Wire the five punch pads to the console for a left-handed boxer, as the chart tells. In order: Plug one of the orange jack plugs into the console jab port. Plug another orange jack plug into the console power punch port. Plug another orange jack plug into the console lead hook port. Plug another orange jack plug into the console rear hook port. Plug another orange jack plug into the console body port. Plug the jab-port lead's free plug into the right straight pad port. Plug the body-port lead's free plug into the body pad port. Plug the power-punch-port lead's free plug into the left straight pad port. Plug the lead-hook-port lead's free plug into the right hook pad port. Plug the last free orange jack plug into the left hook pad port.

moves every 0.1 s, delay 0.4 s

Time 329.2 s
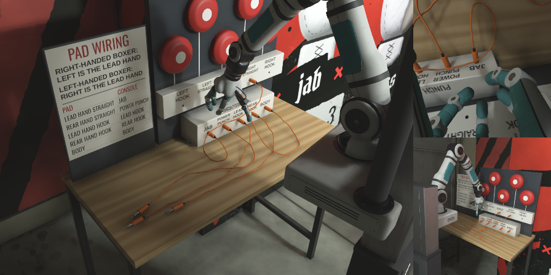C534 R511692567472595516408469524104t500381627i520494647m518525647r482525647l481494647e580560508

R468515449501480500500
R467515450502479500500
R466517450502479501500
R466518451501480501500
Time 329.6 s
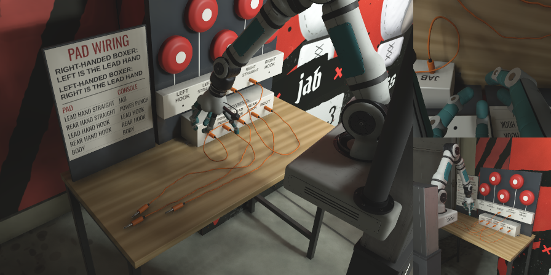C534 R496698544470595510405470494104t500381627i520494647m518525647r482525647l481494647e573561502

R467519452501480501500
R466520452502480502500
R465521452502480502500
R465521454502480502500
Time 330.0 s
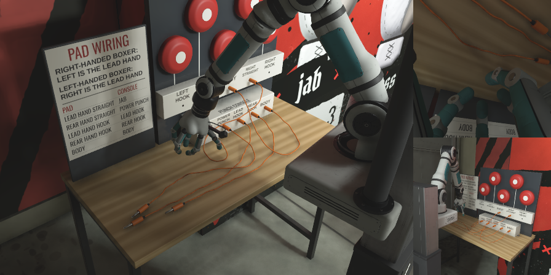C534 R481706521468595504411471464104t500381627i520494647m518525647r482525647l481494647e562566498

R467520457501482502500
R471518461501484502500
R478513470501487501500
R486508481500491501500
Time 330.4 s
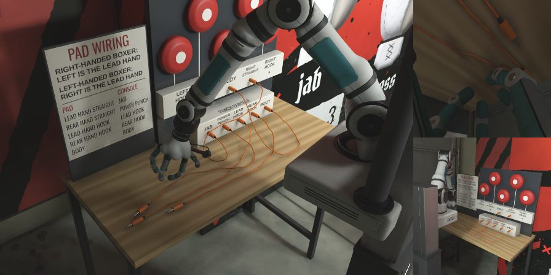C534 R467714503466594498424472441104t500381627i520494647m518525647r482525647l481494647e549574491

R494503491500496501500
R499500498
hold
hold
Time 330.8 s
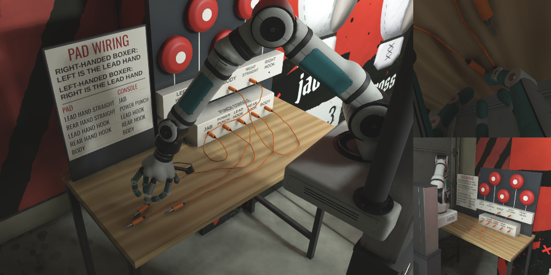C534 R457721489466594493438472427104t500381627i520494647m518525647r482525647l481494647e542582486

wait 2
R501498501
hold
R502498501
hold
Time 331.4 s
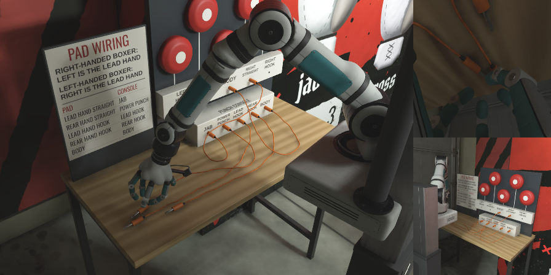C534 R457721488466594492438472426104t500381627i520494647m518525647r482525647l481494647e541582486

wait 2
R501503504500499496500
R500508509501498492500
R500514515503497487500
R500518518503496483500
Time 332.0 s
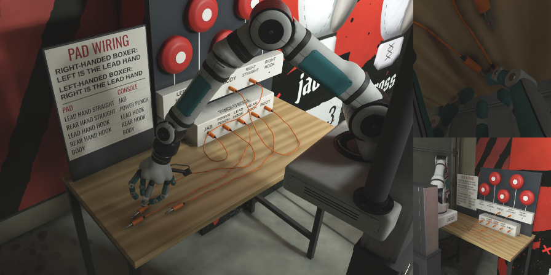C534 R457721489466594492438472426104t500381627i520494647m518525647r482525647l481494647e541582486

R500520518503496484500
R501520515503497487500
R501518508502499492500
R501513503
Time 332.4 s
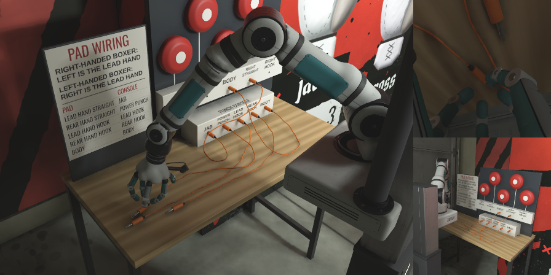C534 R457727494484599494438486423104t500381627i520494647m518525647r482525647l481494647e536591489

R502506500
R502501500
hold
hold
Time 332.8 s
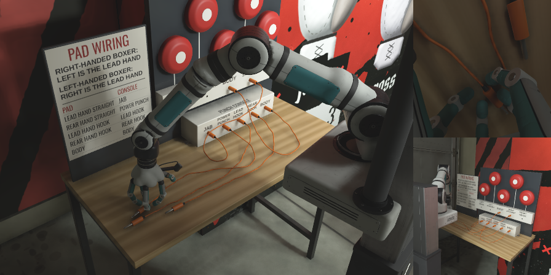C534 R457736499498600497439496421104t500381627i520494647m518525647r482525647l481494647e530601490

Ri493502500m495494501r504494501l507502500
hold
Ri493502500m495493500r505494501l507502500
Rm495493499r505493499
R501499500m493491497r507492498
Rm492491496r508491496
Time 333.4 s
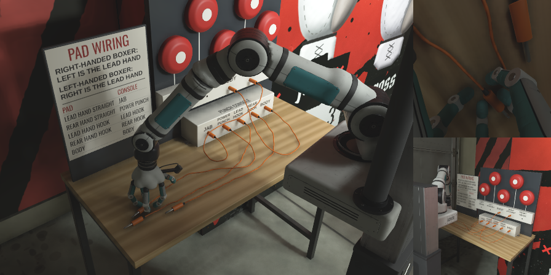C534 R457736499497600497439496421101t500381627i517495647m516523648r483523647l483495647e530601490

Rm489491495
Rm487493494r508495497
Rm485497493l501500499
Rm486501495
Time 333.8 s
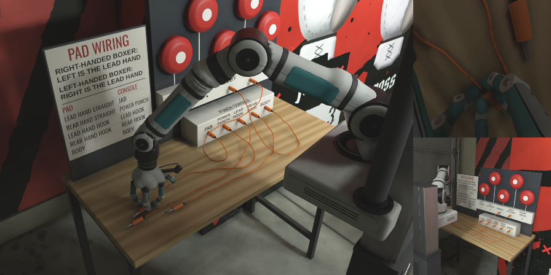C534 R457736499497600497439496421089t500381627i512496647m514514647r486515648l488496647e530601490

hold
hold
Rm501503501
Rm502505502l503501499
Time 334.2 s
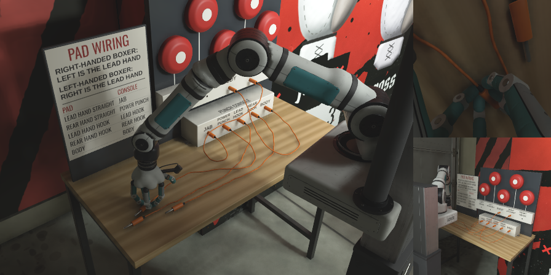C534 R457736499497600497439496421086t500381627i512496647m511511646r485512648l487496647e530601490

R501498500m502507502l504501499
R501496500m498506501l501500500
R502490500i498500499m493505499
R502484500i496500498m489501497l498500500
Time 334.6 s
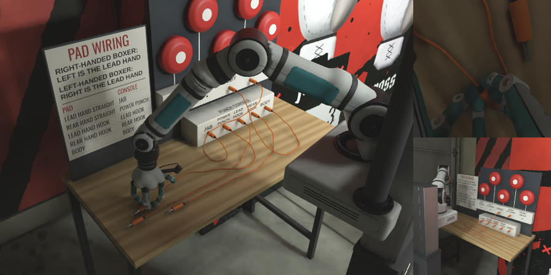C534 R457736499497600497439496421088t500381627i512496647m512514647r485512648l488496647e530601490

R502479501
R502477501
R502485500500499499500
Ri498500499m498491498
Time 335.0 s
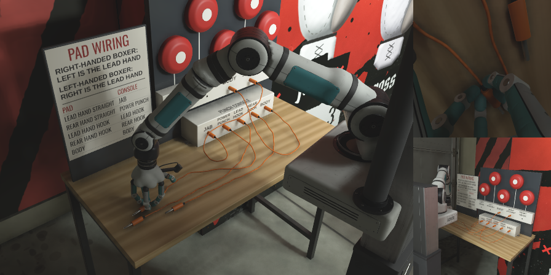C534 R457733499497600497439496421090t500381627i513496647m513520648r487511647l490496646e531598490

R500499500500500500500i497500499m498488497
Ri496500498m499487497
Rm495489496
R505496504500502501500i497502499m490493495
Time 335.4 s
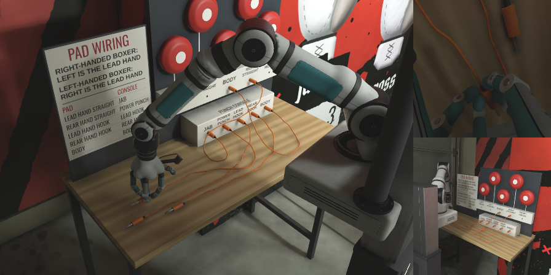C534 R457727499498600497439496421090t500381627i513496647m512520648r486511647l488496646e533595490

R511490511500507503500i499504499m487500496
R519482521500514505500
R528475531499520506500i503501501m497513501
R533471538499524508500m495514500
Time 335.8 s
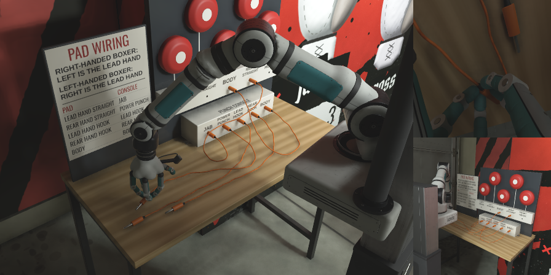C534 R458726499497600497438496422084t500381627i509495646m513507646r489512647l488496646e534594490

R537469542499527509500m495514500
R538469544499528508500m499505501
R538470546499528508500m503496501
R538472547499529507500m504493500
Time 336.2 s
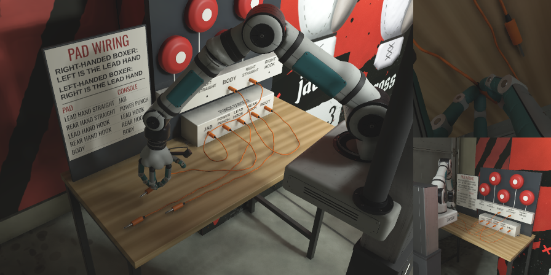C534 R468717512487599498419488442086t500381627i510497646m509517646r491511646l488496646e544581496

R539473548499529506500m503493500
R539476549500528506500
R538480550499529505500
R538484551498529504500
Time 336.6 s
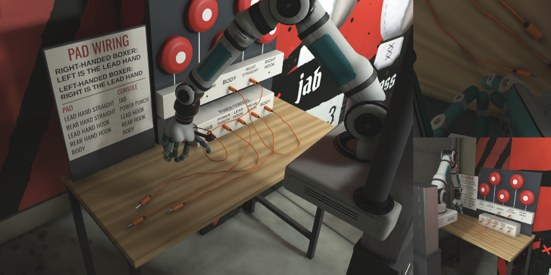C534 R481705530476597504406477476086t500381627i511496646m509520647r494510645l488496646e561567501

R537487553498528502500
R536490554498528500500
R534493554496527499500
R528497550494523496500
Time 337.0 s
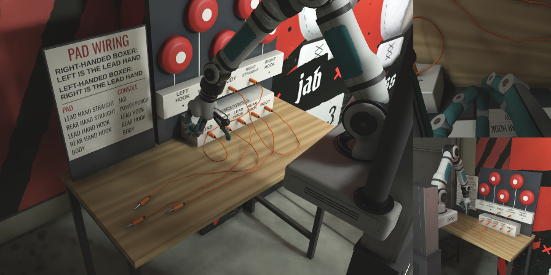C534 R498696552471595513407469519084t500381627i511496647m511515647r494510645l488496646e574561505

R518501544491517491500
R510504535489511489500
R505504524490506491500
R502502513493503494500
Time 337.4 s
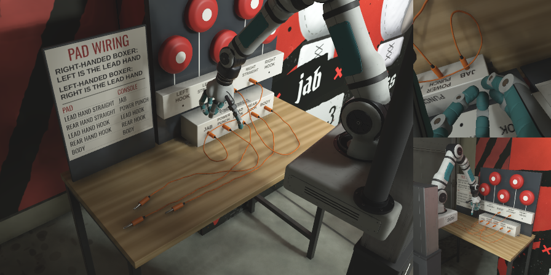C534 R513692576478596518423471557084t500381627i511496647m511515647r494510645l488496646e578563513

R501500505
R501499500500500499500
R501499499
hold
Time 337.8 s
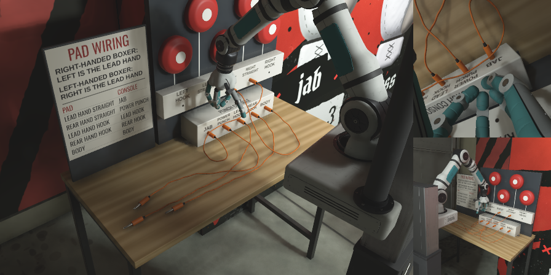C534 R516694589493600506430491571084t500381627i511496647m511515647r494510645l488496646e573571523

hold
hold
R501500499
hold
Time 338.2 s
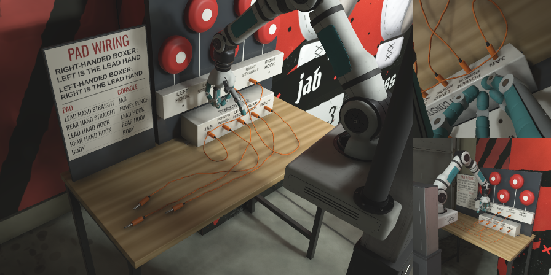C534 R517694590495600505430493571084t500381627i511496647m511515647r494510645l488496646e573571523

hold
R501499500
hold
Ri507498500m505506499r494506501l493498500
Rr495506500
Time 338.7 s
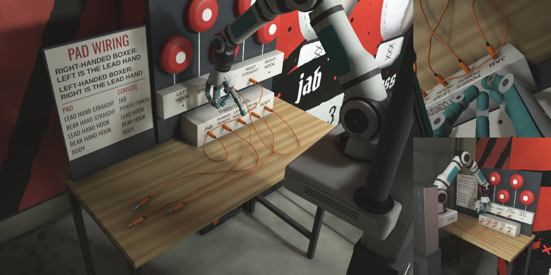C534 R516694590495600505430493571084t500381627i511496647m511515647r494510645l488496646e572571523

Ri507498500m505506499r495506500l493498500
Rm504506501r495507500
Rr494508501
Rr494508501
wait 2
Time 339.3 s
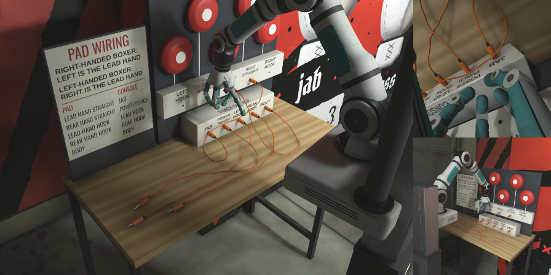C534 R516694590495600505430493571096t500381627i518494646m516522646r487518645l481494646e572571523

hold
hold
hold
hold
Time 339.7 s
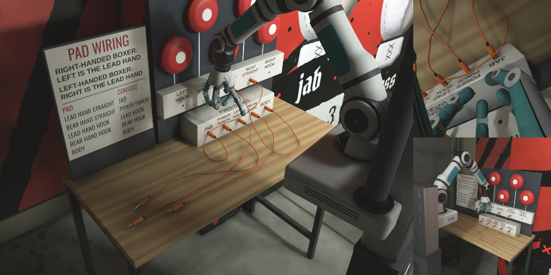C534 R516694590495600505430493571103t500381627i519494646m517524647r482524646l481494646e572571523

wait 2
R495500488501495501500
R488501475503489503500
R481503461504482504500
R475505450505477505500
R470507444506474505500
R468509442506473505500
R467511442505472505500
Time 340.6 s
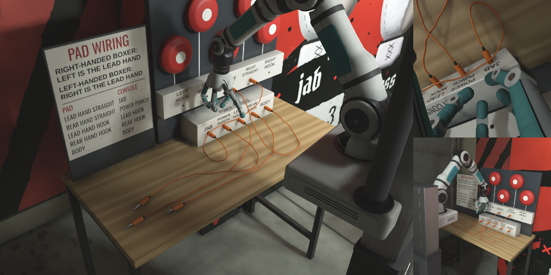C534 R513695583492599507422489562103t500381627i519494646m517524647r482524646l481494646e572568518

R466512443504471505500
R466514444504471505500
R465516445504472505500
R465517445504472505500
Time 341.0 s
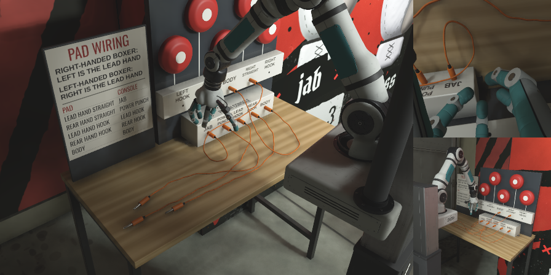C534 R497699555480597510405478520103t500381627i519494646m517524647r482524646l481494646e568566508

R464518446504472504500
R463520448504472503500
R462522449504472503500
R464522453503473503500
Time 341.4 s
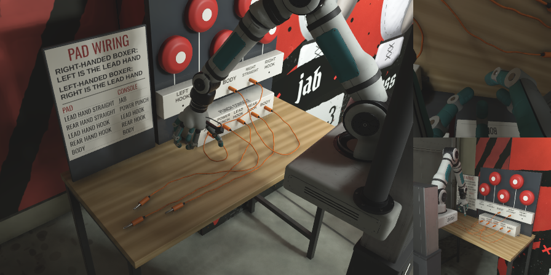C534 R483706533471596506405473482103t500381627i519494646m517524647r482524646l481494646e560568500

R467520458502476502500
R475515468502482502500
R483510479501488502500
R492504490500494501500
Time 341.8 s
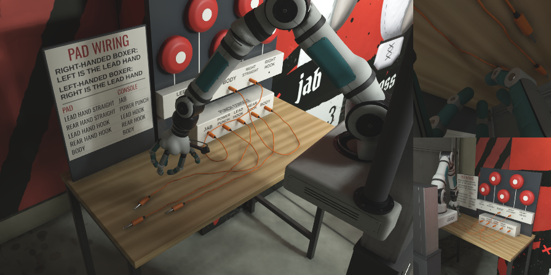C534 R466715510466594500423472443103t500381627i519494646m517524647r482524646l481494646e547577494

hold
hold
hold
hold
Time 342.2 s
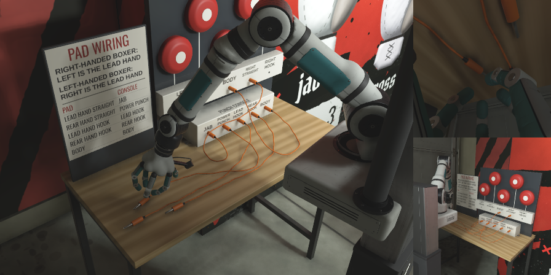C534 R456722497465594494439473425103t500381627i519494646m517524647r482524646l481494646e541583490

R500503504501499496500
R500507510501498492500
R500513516502497487500
R500516520503496483500
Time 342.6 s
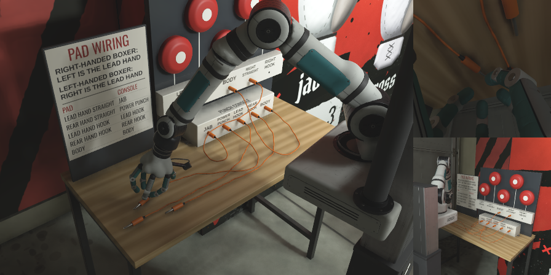C534 R456722497465594493440472425103t500381627i519494646m517524647r482524646l481494646e541583490

R500519520503496483500
R500520517502496486500
R501517509502498492500
R502513503501499497500
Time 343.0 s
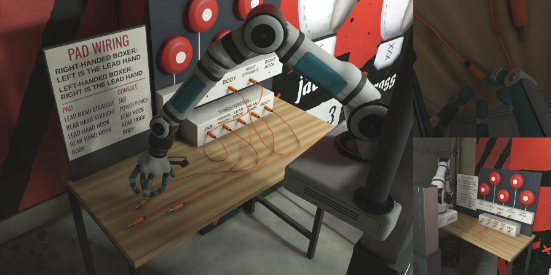C534 R456726502480598495439483422103t500381627i519494646m517524647r482524646l481494646e536592493

R502506500
R501501500
hold
hold
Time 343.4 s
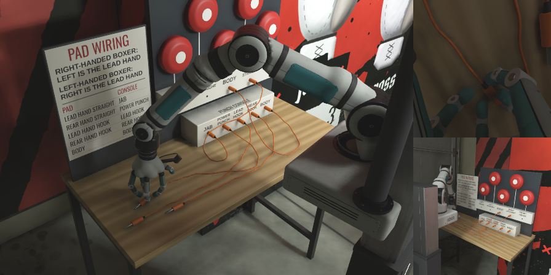C534 R456735508498600497441496419103t500381627i519494647m517524647r482524646l481494646e530602495

Ri493502500m496494501r504494501l507502500
hold
Ri493502500m495493500r504494501l507502500
Rm495494499r505494500
Rm493492497r506493499
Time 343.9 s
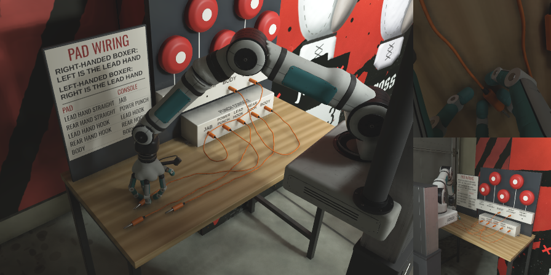C534 R456736508498600497441496419102t500381627i518494647m517524647r483524646l481494646e530603495

Rm492491497r507493499
Rm490492496r510493497
Rm488493495r513493494
Rm487497494r514496493
